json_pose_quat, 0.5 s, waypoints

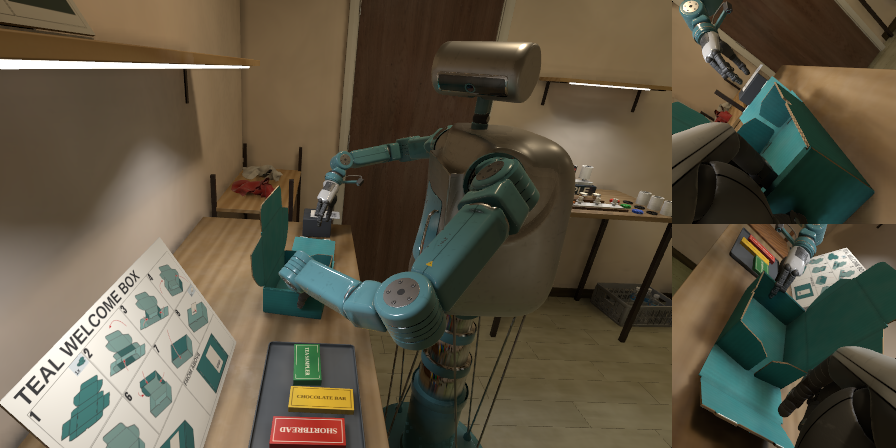R 423 -288 119, 11 5 -99, 32 94 8, 35, tips 15 11 125, 15 78 125, 6 44 74. L 435 109 47, 15 -21 -97, 0 98 -21, 0, tips 15 -37 123, 16 -55 125, 7 -45 62. Base. Camera 325 945 611, 4 -93 -38, -99 -7 7
{"right": {"position": [0.423, -0.288, 0.119], "rotation": [0.053, 0.166, 0.984, 0.033], "gripper": 0.035, "thumb": [0.015, 0.011, 0.125], "index": [0.015, 0.078, 0.125], "middle": [0.006, 0.044, 0.074]}, "left": {"position": [0.435, 0.109, 0.047], "rotation": [0.073, -0.007, 0.992, -0.104], "gripper": 0.000, "thumb": [0.015, -0.037, 0.123], "index": [0.016, -0.055, 0.125], "middle": [0.007, -0.045, 0.062]}, "base": [0.000, 0.000, 0.000]}

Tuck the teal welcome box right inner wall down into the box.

{"right": {"position": [0.409, -0.304, 0.096], "rotation": [0.071, 0.124, 0.989, 0.021], "gripper": 0.028, "thumb": [0.015, 0.017, 0.125], "index": [0.015, 0.075, 0.125], "middle": [0.005, 0.044, 0.074]}, "left": {"position": [0.434, 0.109, 0.045], "rotation": [0.071, -0.008, 0.992, -0.104], "thumb": [0.020, -0.064, 0.110], "index": [0.022, -0.028, 0.110]}}
